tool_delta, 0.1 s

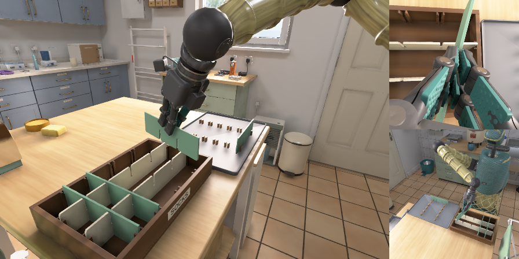R -58 200 480, -35 87 34, 70 0 71, 3. Camera 1226, 1 41 91, 100 -3 0

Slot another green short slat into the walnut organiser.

R496451503512500481497
